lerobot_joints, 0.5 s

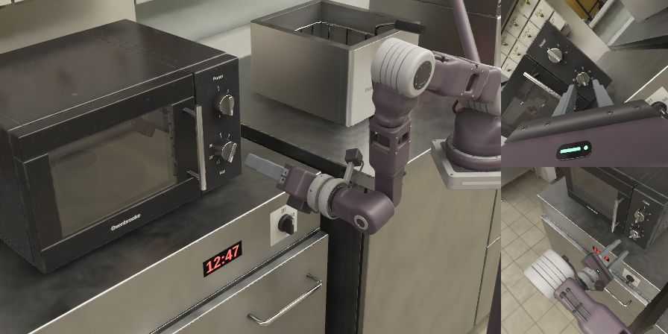R joints -48 62 -6 130 -90 83 47, 526 44 45, 69 -72 -2, -60 -55 -58, 38. Camera 532 1218 688, 1 -88 -48, -100 0 -2
{"j1.pos": -48.3, "j2.pos": 61.9, "j3.pos": -5.9, "j4.pos": 129.9, "j5.pos": -89.6, "j6.pos": 83.4, "j7.pos": 47.1, "grip.pos": 35}

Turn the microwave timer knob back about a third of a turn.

{"j1.pos": -47.8, "j2.pos": 63.0, "j3.pos": -7.1, "j4.pos": 131.0, "j5.pos": -92.4, "j6.pos": 83.9, "j7.pos": 48.2, "grip.pos": 35}
